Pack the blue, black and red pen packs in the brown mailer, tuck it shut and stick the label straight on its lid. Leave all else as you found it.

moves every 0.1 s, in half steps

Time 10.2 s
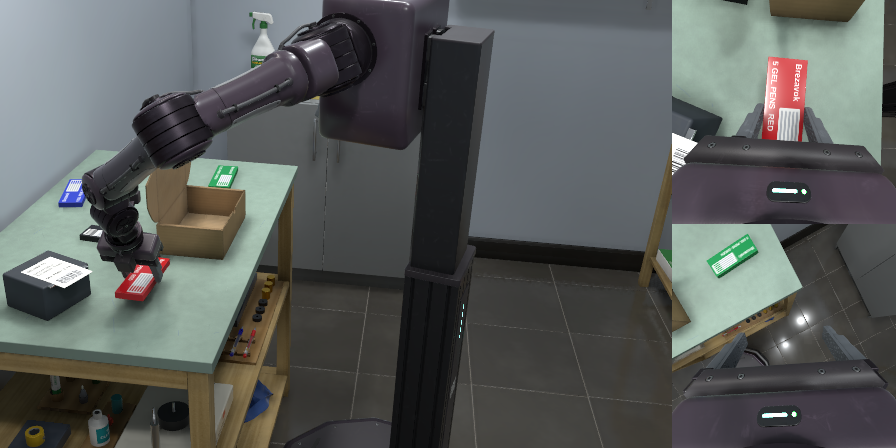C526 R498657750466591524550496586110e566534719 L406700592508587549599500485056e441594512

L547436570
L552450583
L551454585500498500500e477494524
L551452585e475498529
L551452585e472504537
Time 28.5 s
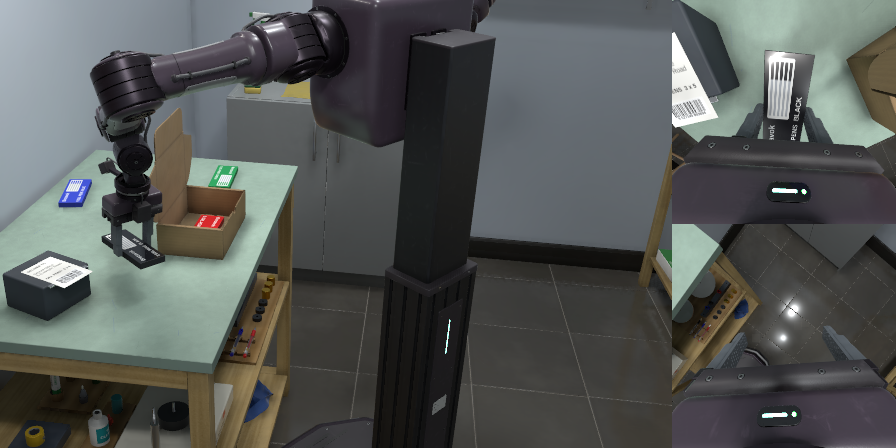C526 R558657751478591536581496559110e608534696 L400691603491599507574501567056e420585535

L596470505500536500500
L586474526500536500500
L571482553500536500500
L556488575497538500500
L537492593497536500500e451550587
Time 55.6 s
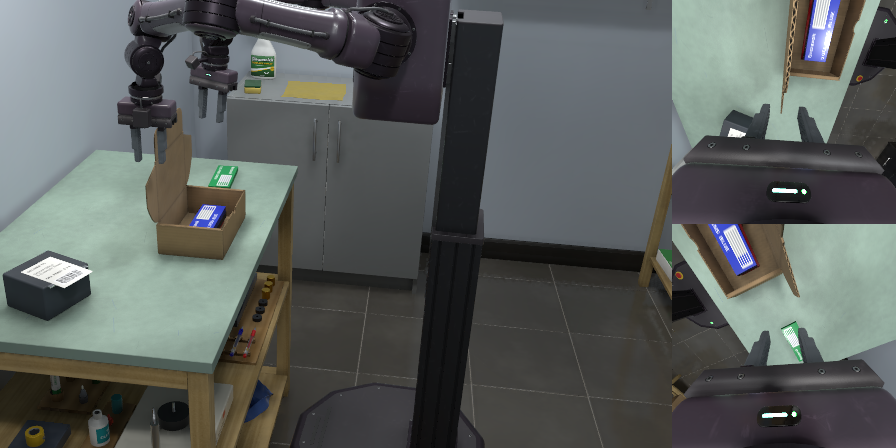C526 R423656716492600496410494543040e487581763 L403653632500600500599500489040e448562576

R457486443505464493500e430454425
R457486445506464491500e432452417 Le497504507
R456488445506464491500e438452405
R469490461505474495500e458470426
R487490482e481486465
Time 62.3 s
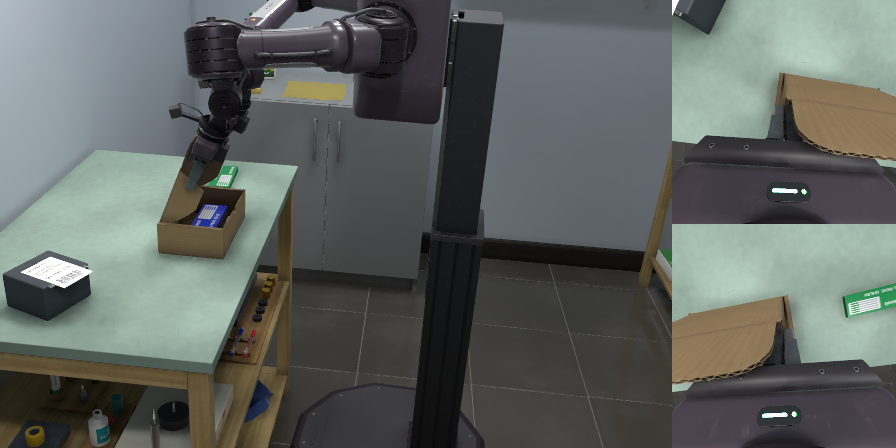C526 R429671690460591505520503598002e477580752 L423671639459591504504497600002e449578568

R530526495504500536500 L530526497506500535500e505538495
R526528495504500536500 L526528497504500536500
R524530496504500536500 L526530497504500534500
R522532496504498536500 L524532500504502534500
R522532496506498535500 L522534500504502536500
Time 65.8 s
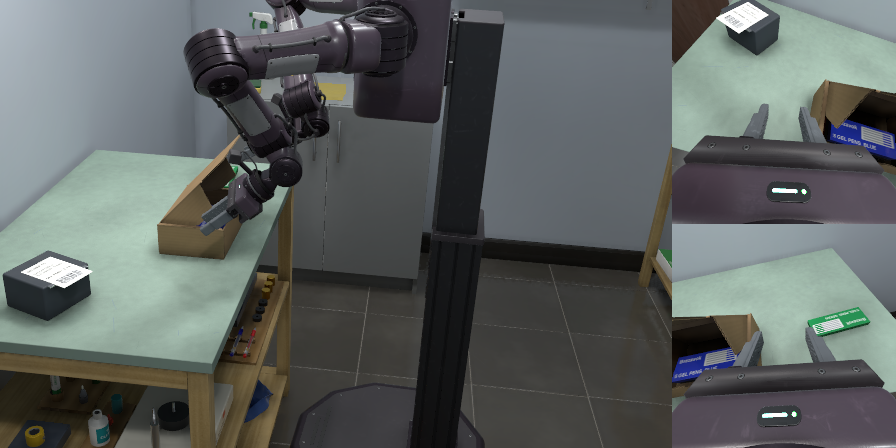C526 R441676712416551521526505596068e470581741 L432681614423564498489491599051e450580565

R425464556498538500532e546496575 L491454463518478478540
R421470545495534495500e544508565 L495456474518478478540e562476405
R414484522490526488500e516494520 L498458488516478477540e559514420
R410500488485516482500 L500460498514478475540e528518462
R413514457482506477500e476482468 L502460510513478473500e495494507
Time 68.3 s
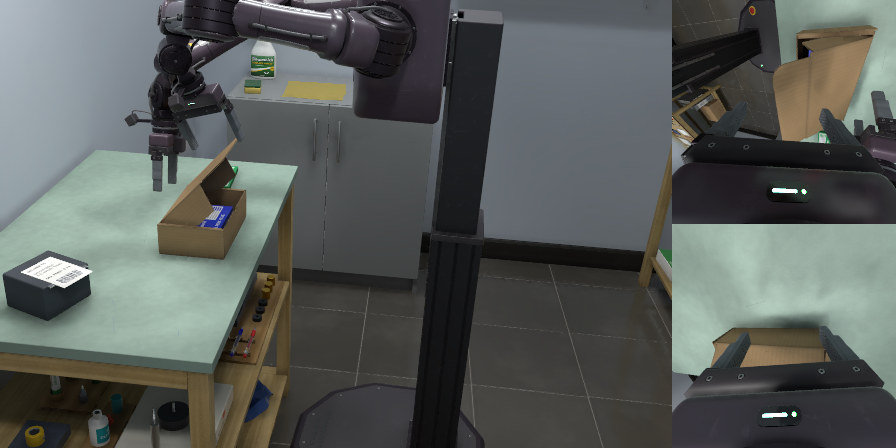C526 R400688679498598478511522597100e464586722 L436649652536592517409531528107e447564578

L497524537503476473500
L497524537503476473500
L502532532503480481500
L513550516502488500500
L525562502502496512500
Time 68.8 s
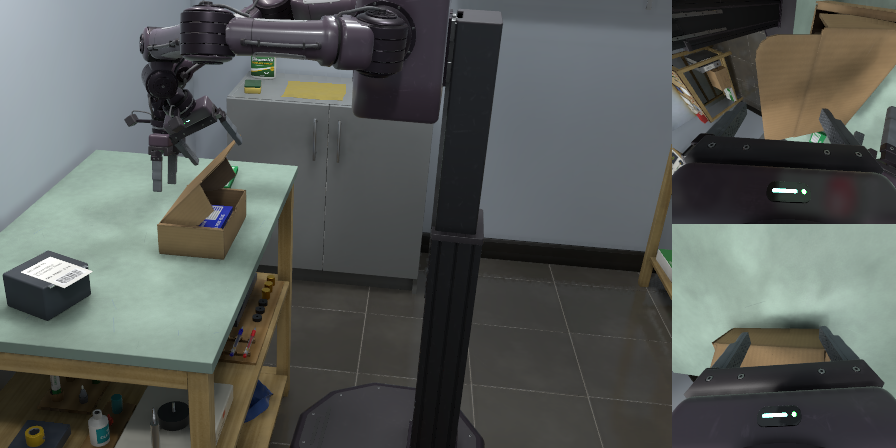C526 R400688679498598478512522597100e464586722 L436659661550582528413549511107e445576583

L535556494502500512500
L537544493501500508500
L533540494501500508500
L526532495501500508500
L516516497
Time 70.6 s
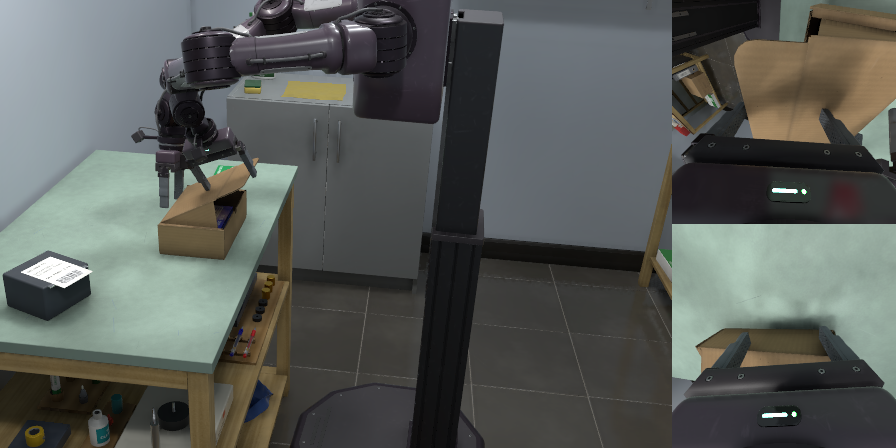C526 R404698676498597478511522597100e465592721 L442675660536588530407534511107e447584576

R516510497 L488502502504500534500
L490502502504500536500
L488508502504498536500e505494483
L482516503505498538500
L472522505505498540500
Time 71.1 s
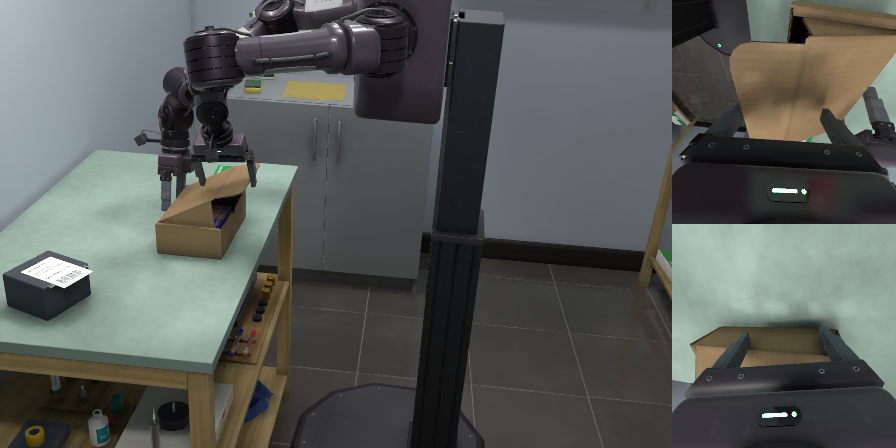C526 R405699676496597478512522597100e465593722 L441676660511594533401507512109e448582570

L461526507505498538500
L449530509503496528500
L447534510
L448534507500498498500
R511502496500498498500 L454532506500500490500
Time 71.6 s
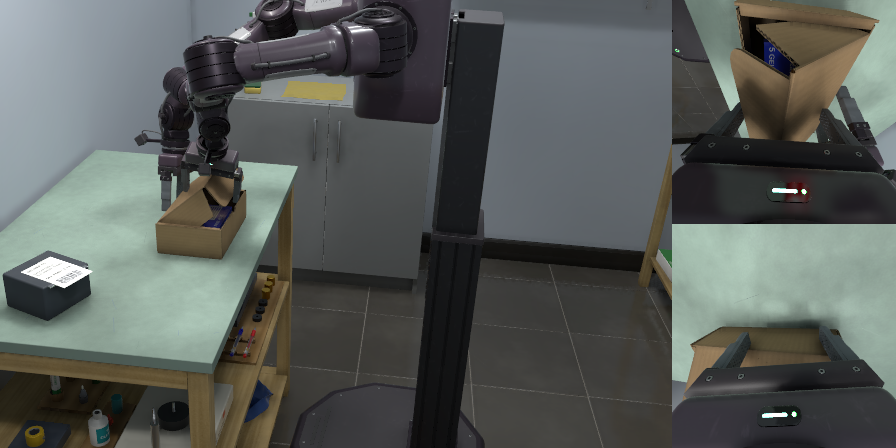C526 R405699676497597478512523597100e465593723 L429685662492593535402487512107e448586571

L472518503499500492500
L492504499500498498503
L520488496501498506500e502492489
L548470493502500512500e506484477
L558458494503500504500e506480479
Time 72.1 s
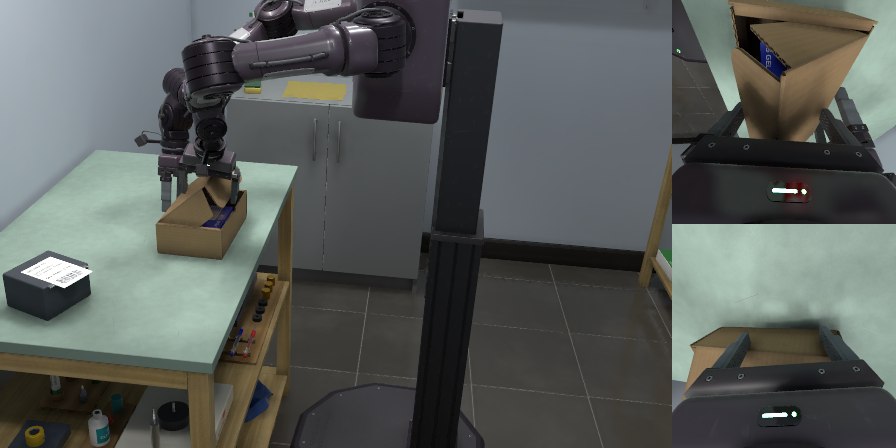C526 R405700676497597477512523597100e465593723 L431684661491593535402486511107e448585571

L556454494500500488500
L542460496498500476500
L526470499496500468500
L512476500496500466500
L506480501494502467500
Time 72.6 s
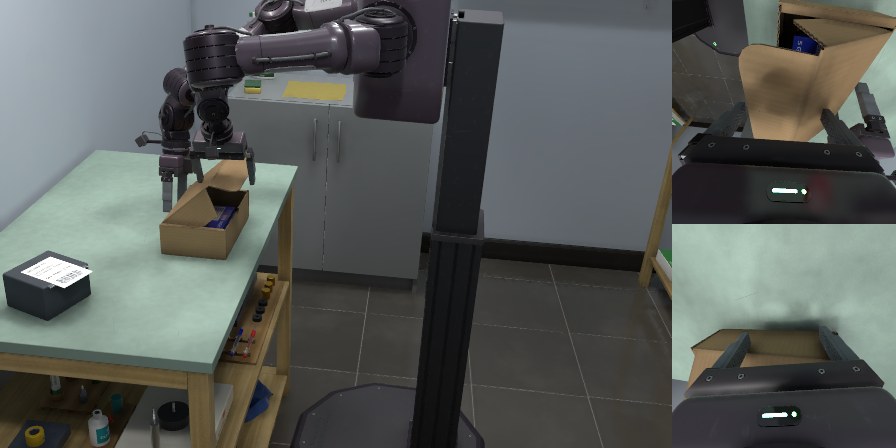C526 R406700676498597478512523597100e465593722 L440674660511594533401508511110e448581570

L504482501494502469500
L502484502496500468468
L492494501496500468500
L482504503497500470500
L486506502497500482500
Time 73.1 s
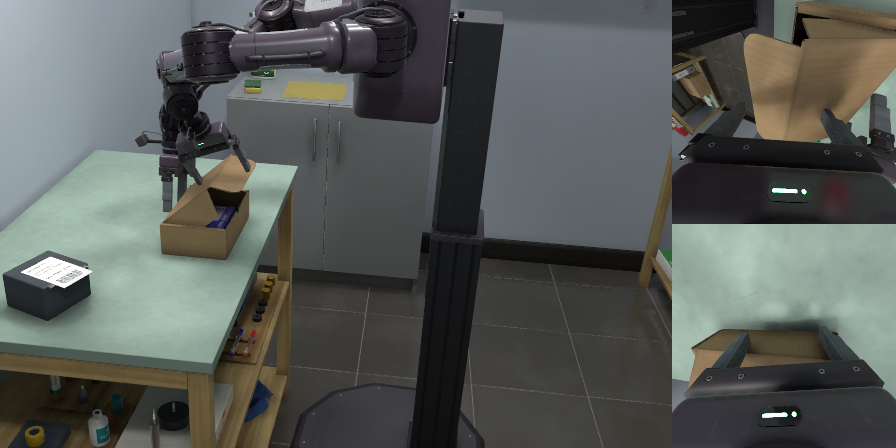C526 R406700676497597478512523597100e465593722 L438672660539587530408538511110e446582579

hold
hold
hold
hold
hold
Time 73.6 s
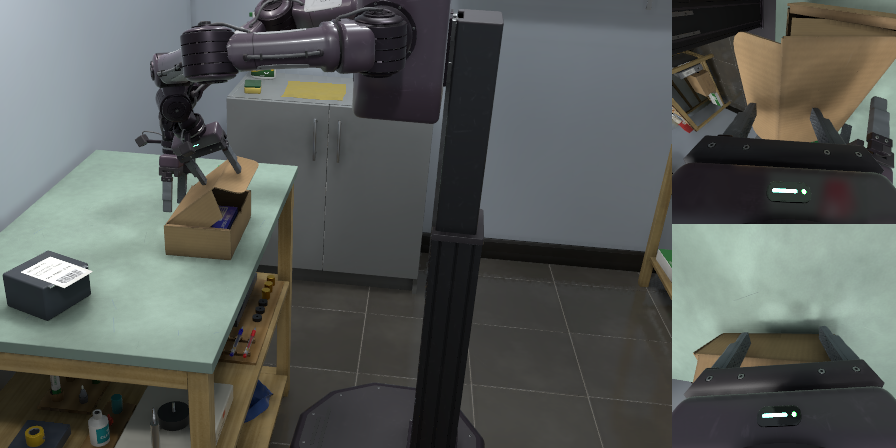C526 R406700676497597478512523597100e465593723 L437672661541586529409540511078e445582581

hold
hold
hold
R510498500
R516496499500498500500 L504500499501500504500
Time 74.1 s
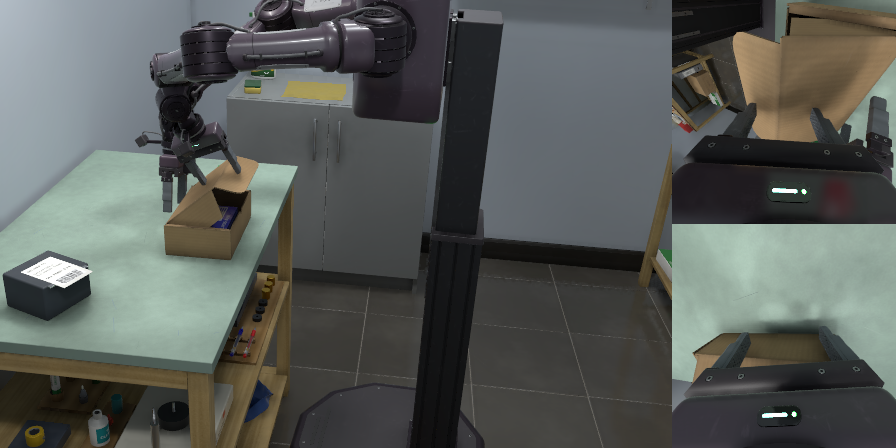C526 R406700676498597478512523597100e466593723 L437672661541586529409540511078e445582581

R516496499500496500500 L510508500503498516500
R514498499 L514516501503496528500
R512498498 L507524503504496534500
L492530503504498534500e505502485
L478536504503500526500e500506502
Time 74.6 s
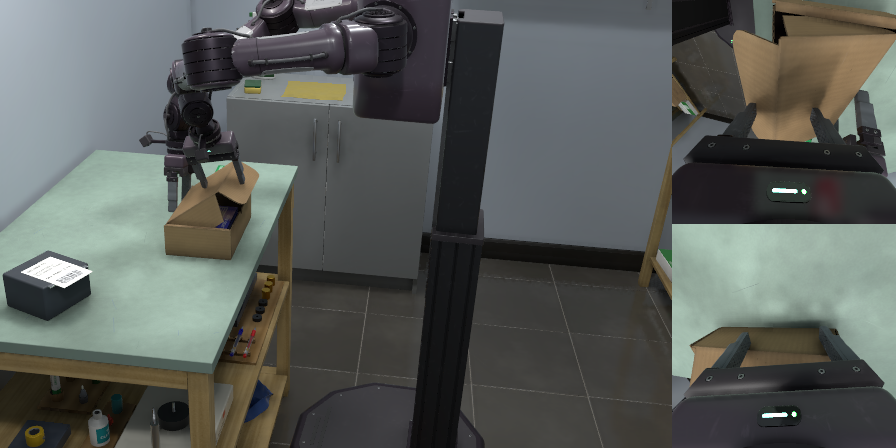C526 R409699675498597478510522597100e466592725 L438677661518593532402516509079e447583573

L472540503502500520500
L480540502502500522500
L490538502503500528500
L500532500504498534500
L506528499504498534500
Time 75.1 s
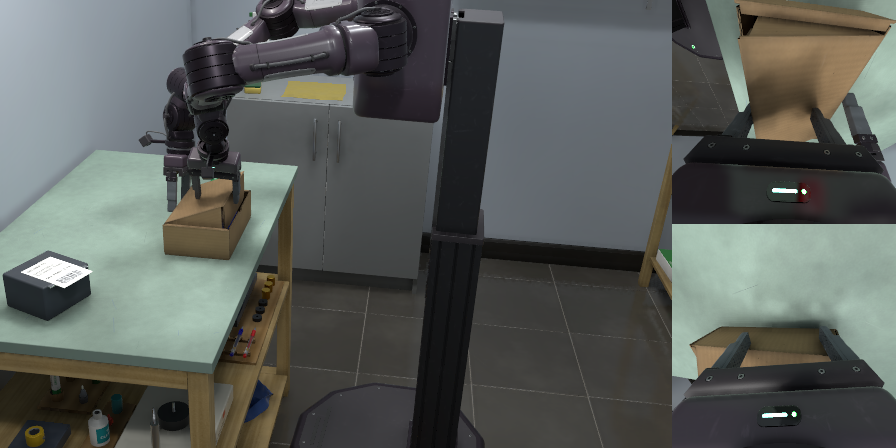C526 R408699676498597478510523597100e466592725 L434687661496594534401492510079e448588572

L504516499502500522500
L502504500502500510503
L514494499502500510500
L530488497501500516500
L542482496501500508500e501492494
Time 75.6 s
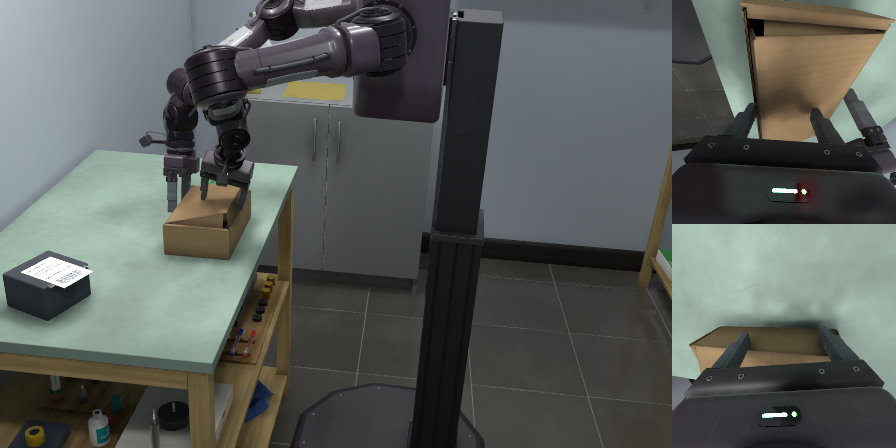C526 R409700676498597478510523597100e466592725 L438688661481592536403477509078e450589569

L550484495501500494500
L540500497499500482500
L526522499495500472500
L514532499494500467500
L510532500496500468500
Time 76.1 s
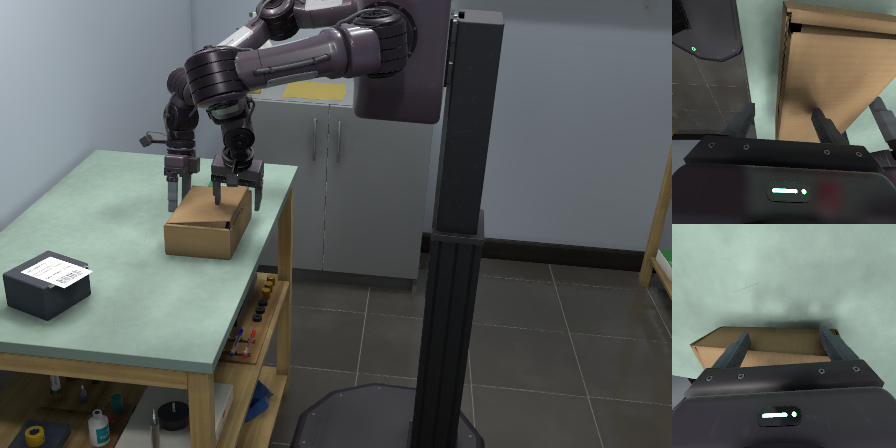C526 R409699675498597478510522597100e466592725 L446690660498594534401495509082e449590570

L506520501498500480500
hold
hold
hold
hold
hold
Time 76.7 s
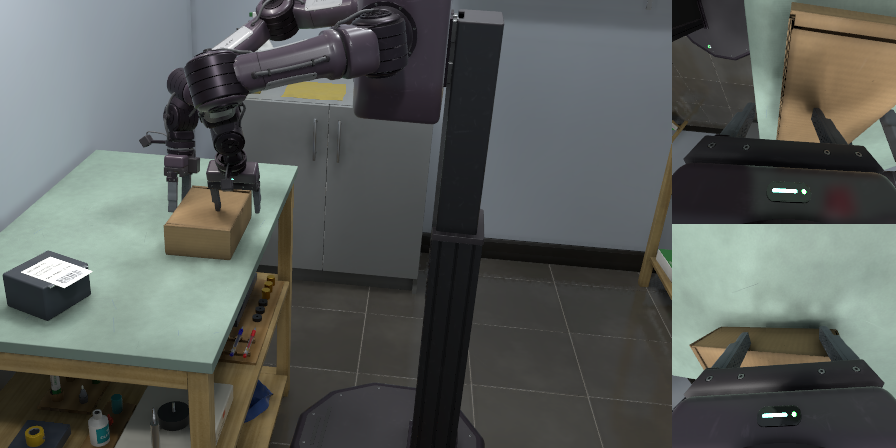C526 R409699675498597478510522597100e466592725 L446692660506594534400503509082e449591571

hold
R502500502
hold
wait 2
R496464503 L498464490501502504462
R490432502 L490432477502502512500e507456462
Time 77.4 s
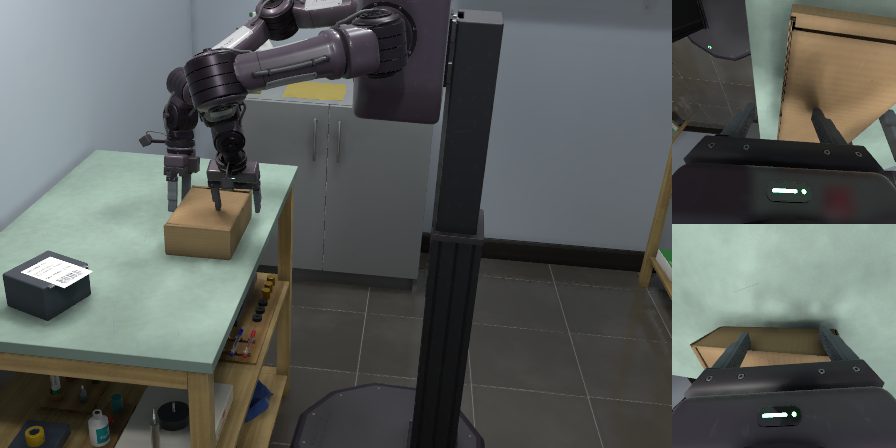C526 R408697676498597478510522597100e466591725 L446690659505594534400501510082e449590570

R494418501 L471444450504504522500
R502424500 L456482425503506530500
R502452500 L445500410506506531500
L441502411506506531500
L441504411506506531500e559492424
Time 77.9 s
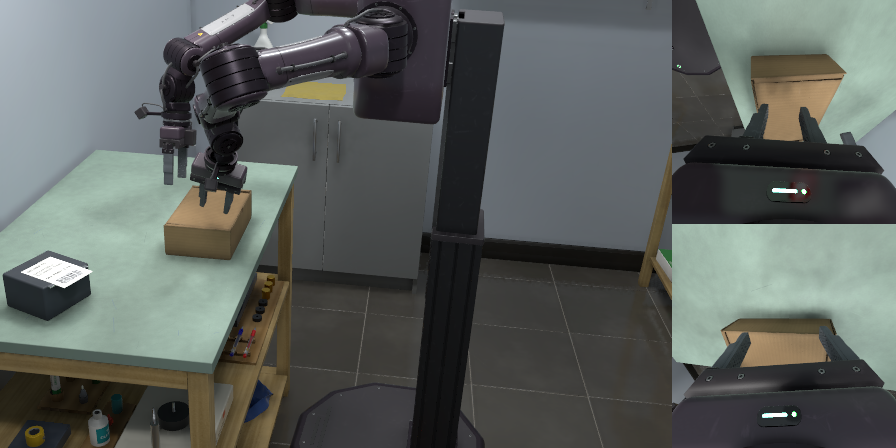C526 R407682676498597478510522597100e466582729 L433683640482591538404475514044e461584548

L444502413506506531500
L444500415504506534500
R505498503 L448502414504508534500
L448502414504508532500
L446500414506506531500
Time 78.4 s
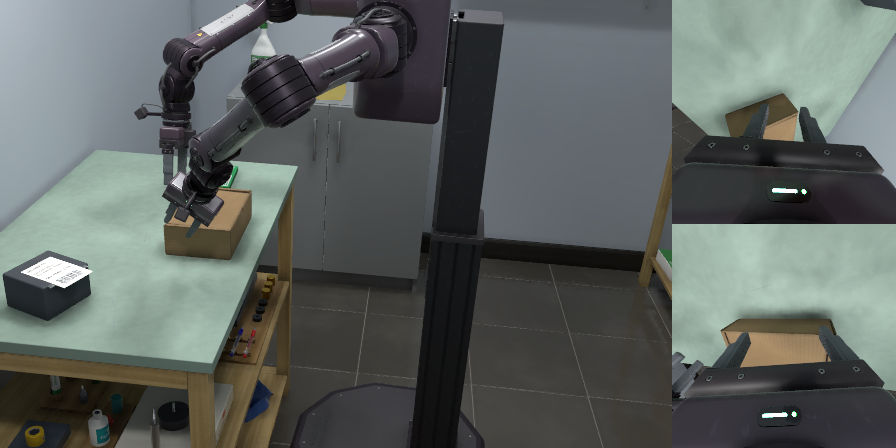C526 R407682676498597478510522597100e466582729 L419684617461581543416449518044e480584532

L446500412506506533500
L446500412506506533500
L446498414506506531500
L448498414504506532500e515516495
L448498416504506534500
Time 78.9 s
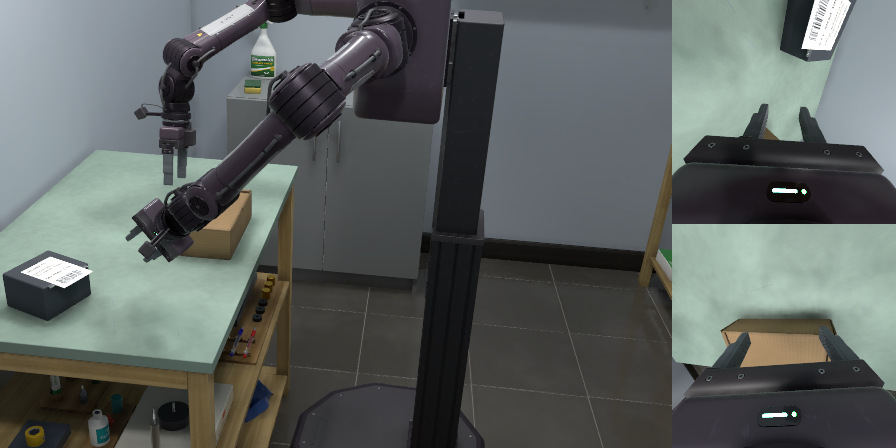C526 R407682676498597478510522597100e466582729 L402684590439562550438424520044e489586527

L450498414506506533500
L446496414506506531500
L451498419505506530500
L473498454504504520500
L494498489
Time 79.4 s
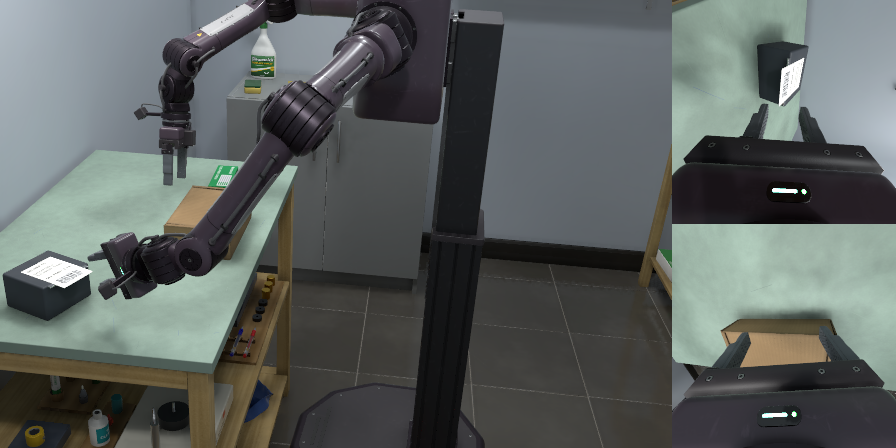C526 R407682676498597478510522597100e466582729 L390685569429542557462410519044e486593530

L502494502
hold
hold
hold
L472528513
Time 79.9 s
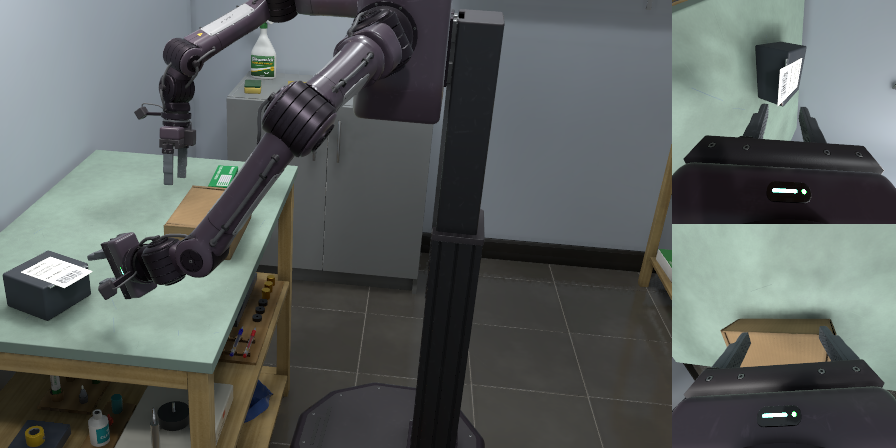C526 R407682676498597478510522597100e466582729 L390684569428541556462409519044e486593530

L445550524
L445538530
L456512524
L473496519
L486490513498500500500
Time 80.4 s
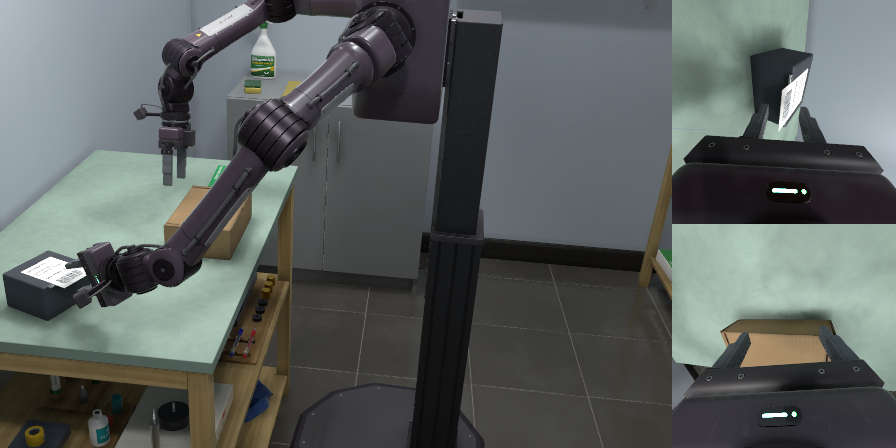C526 R407683676498597478510522597100e466582729 L377692575429541556462409519044e476603539

L495492505
hold
L500498502
L500498502500500500460
L502496502500500500460
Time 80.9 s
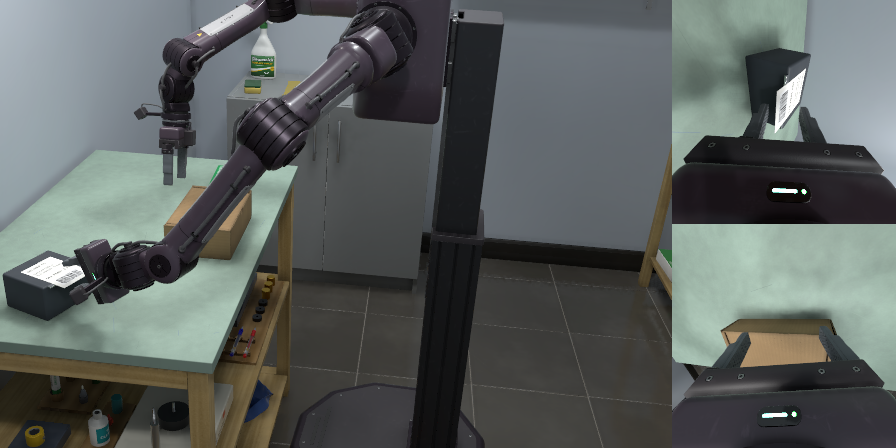C526 R407682676498597478510522597100e466582729 L376691575429542556462409519044e475603540

L504496501500500500460e491500508
hold
hold
L503500504500500500463
hold
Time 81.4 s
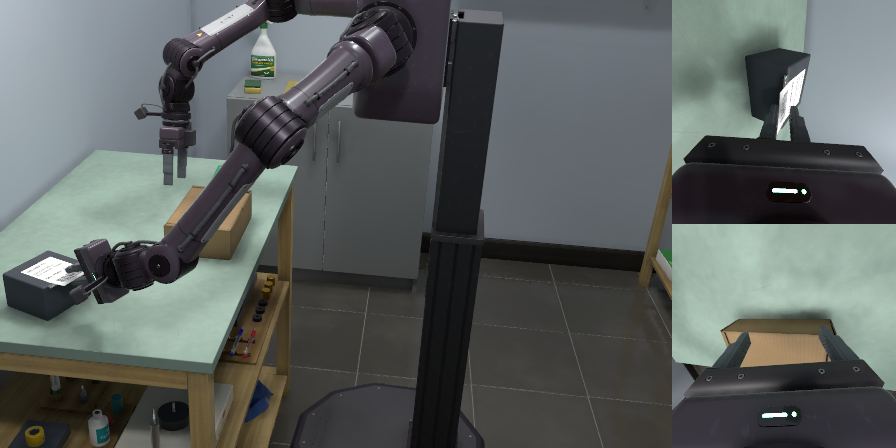C526 R407682676498597478510522597100e466582729 L376691575429542556462409519009e475602540

hold
L506504499
hold
hold
hold
R507494503499486508460 L508486499
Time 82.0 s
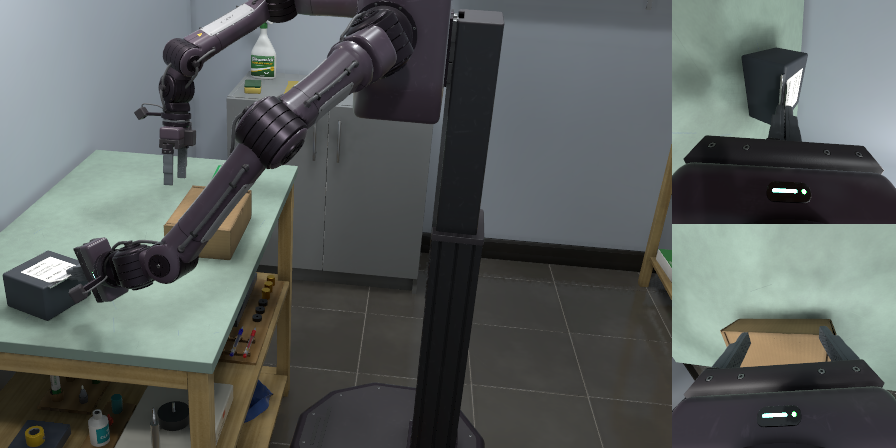C526 R407682676498597478510522597100e466582729 L375690575428541557463409519000e475603540

R509490504499474516460 L510462498
R511488506499470518460 L523434492
R513488506499470516500 L537416489
R511488506499470516460 L547416500500498500500
R509490506499470518460e508484521 L552428519500496500500
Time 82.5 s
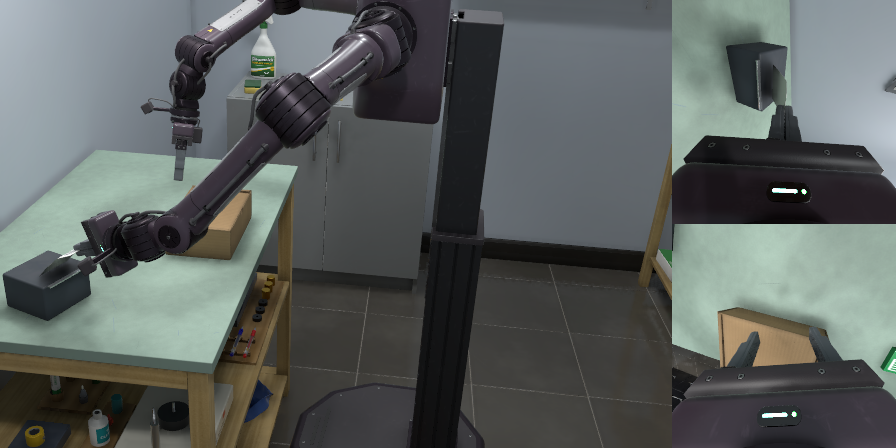C526 R409680677490596475480522595064e469578737 L382674574428542555462409519000e486589529

R509492506497470519460e510482521 L552456552500492500500
R509490504497470517460e510484521 L551482578500490500500
R509490506499470516460e510488521 L549494591500488500500
R511492506499470516463 L551498588500488500500
R509486503499470518500 L553494588500488500500
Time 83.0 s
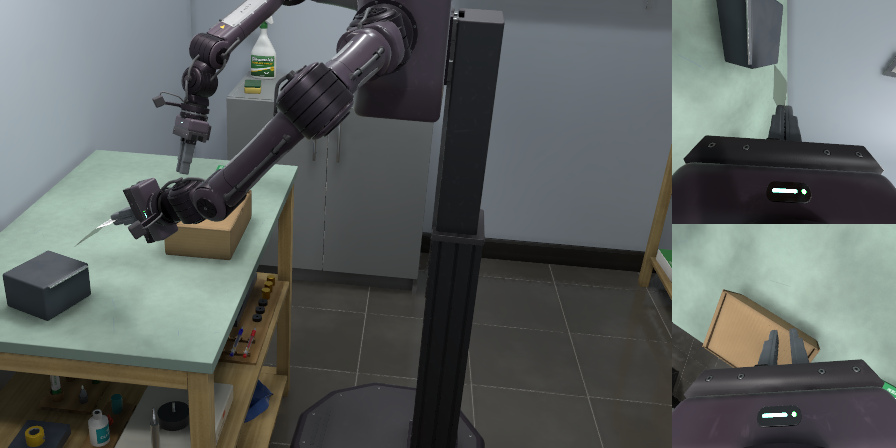C526 R411678678482594470452518586016e472574744 L394668591423542549460409516000e491585526

R513490504499470516500 L555498588500488500500
R513488502499470516500 L553494588500488502500
R511490504499472516500 L551496588500488500500
R509490504497472517500 L551496590500488500500e445534534
R511490506497470517500 L551496590500488500500e437542546
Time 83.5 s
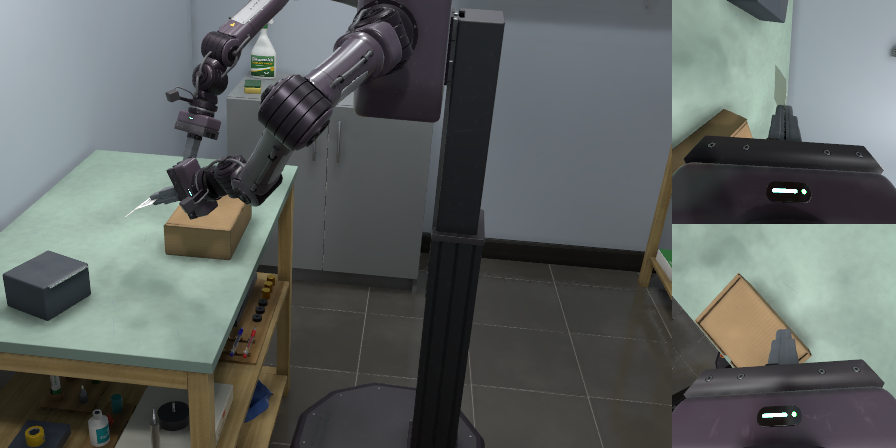C526 R413675678476590462426508567000e476571749 L409667618418542538458410510000e482592532

R513488504499470518500 L551494590500488502500e437552556
R511488504499472516500e514506520 L553496588500488502500e438564570
R509494503500482510500e511514514 L553500588500490500500e442574586
L553502588500490500500e461590597
L554504588500492502500e490608599
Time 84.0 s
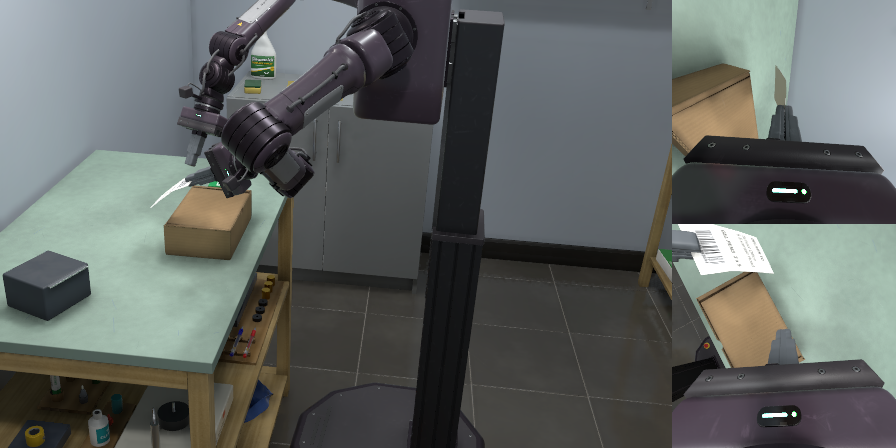C526 R415673679474586457414499550000e479572754 L423667643414542530458410506000e467611552

L554508586500494502500e522618598
L551510582500494502500e554618588
L549510579e591614575
L534506551498496500500e578576547
L515502516e534528518
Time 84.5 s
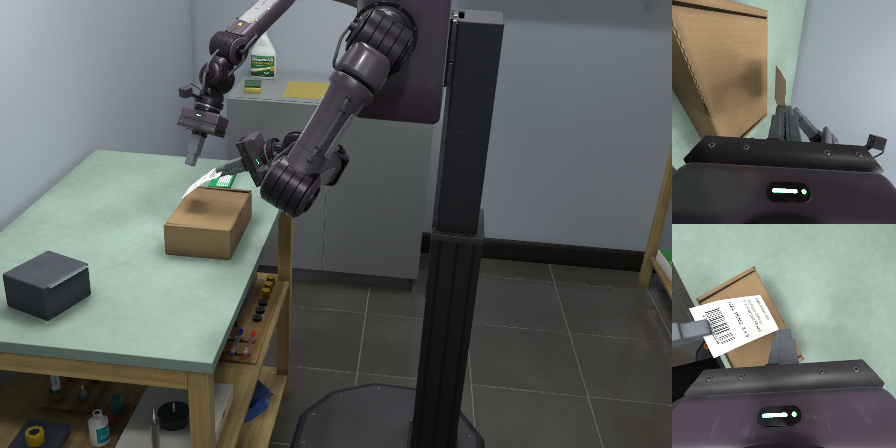C526 R415673679474586457414499551000e479572754 L435670663413542526457410504000e482640574

L502498500
hold
hold
hold
hold
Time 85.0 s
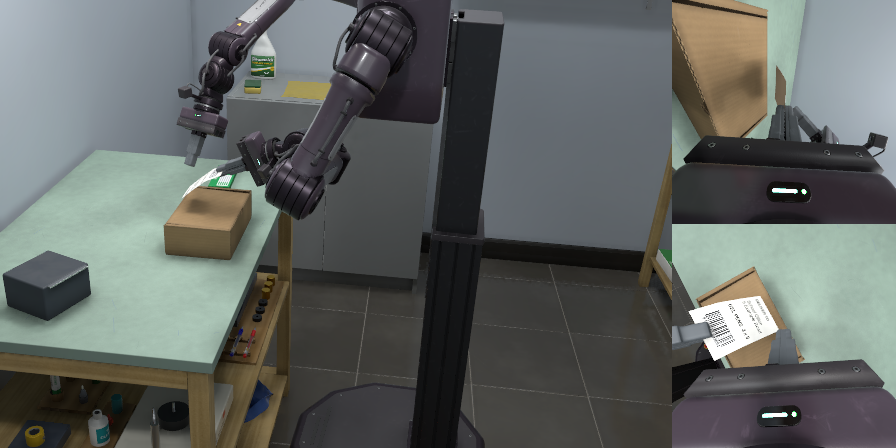C526 R415673679474586457414500551000e479572754 L435670663413542526457410504000e483641574

R504498499
hold
hold
L501520496500502500500e512502486
L503540493500504500500e524506477
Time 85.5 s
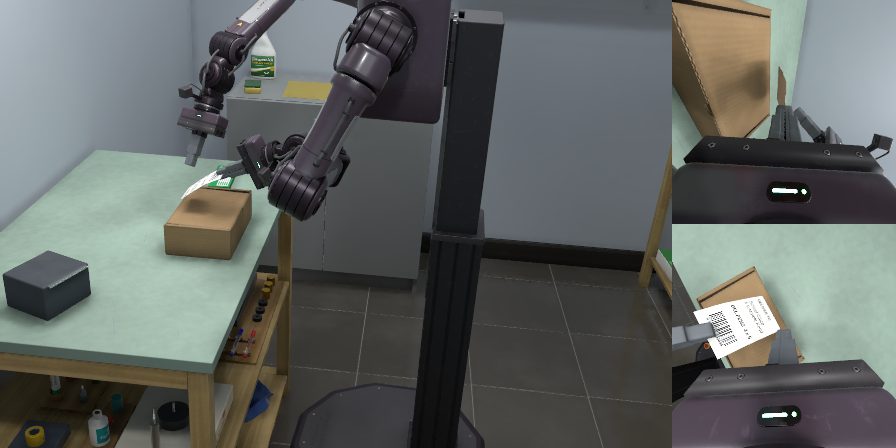C526 R415673679474586457414500551000e479572754 L435673663413542526457410505000e484641573

L505540493e525506481
L505528495e521506492
L508524499e518508497
R503502495 L512522500e518508499
R509520470500502500500 L514520498e520508498
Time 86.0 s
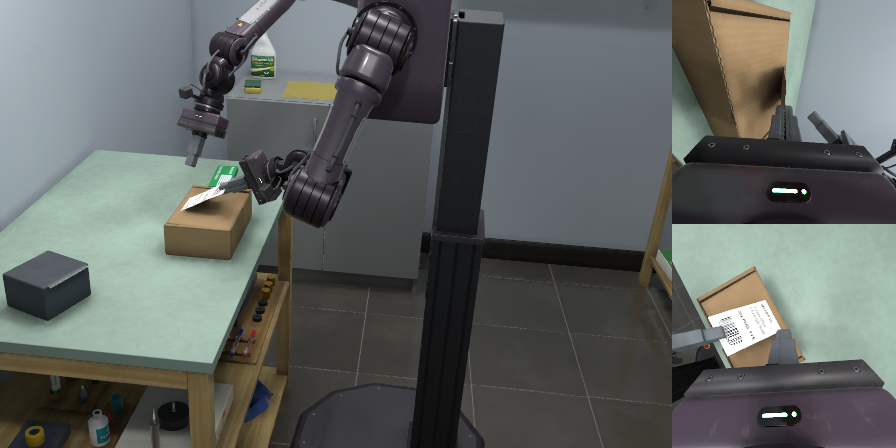C526 R415674678474586457414499551000e479572754 L437681663413542527458410505000e491643570

R514540445500502498500 L514520498e522508498
R516550440500502498500 L511522496e520508500
R511550449 L511524496e518508501
R510550468 L512522498
R509548484 L510520500500500500512
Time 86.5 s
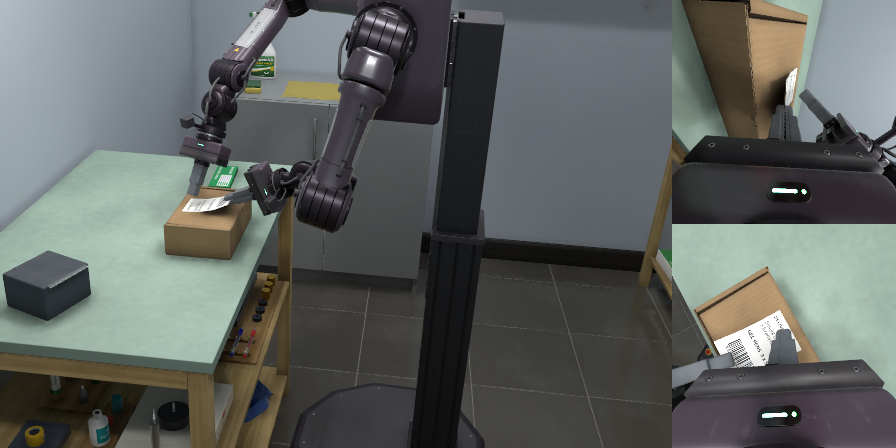C526 R418687666475587457415501552000e473581745 L439687662413542527458410505000e496646570

R505534493 L508512501
R502518498
R502506500
L502500500
hold
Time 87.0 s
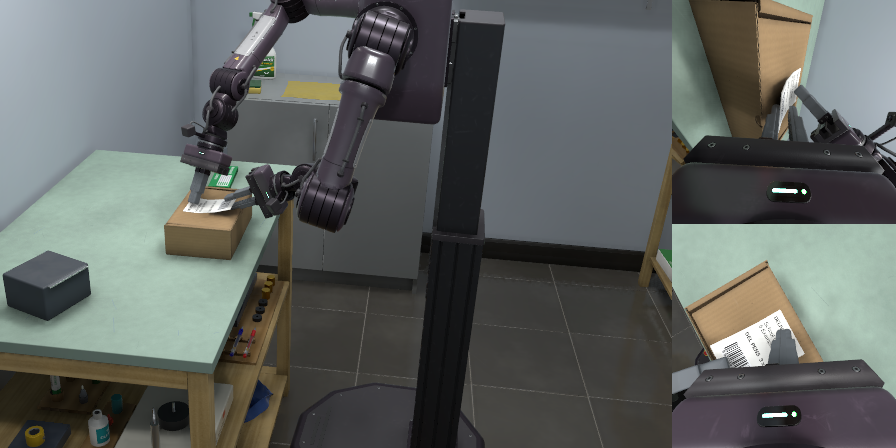C526 R419691665474587457415500552000e472585743 L440689662413542527458410505012e497646571

hold
hold
hold
hold
L518494497e518504497
R504500501 L535490494e539508493
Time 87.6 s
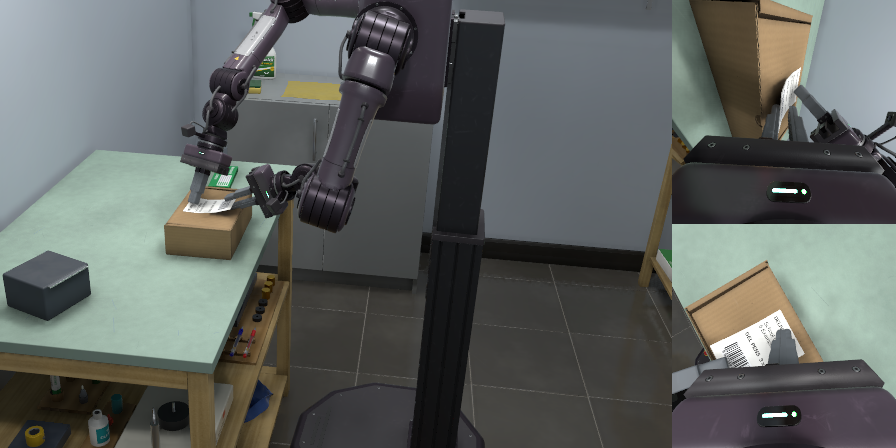C526 R419691665474587457414500552000e472585743 L441689662414542527457410505012e498646570

R518490499 L542484484e546506486
R534482496 L540480472e548500475
R544486494 L540472454e557490453
R548500493 L539466436e568478437
R533512494 L535464427e566466429
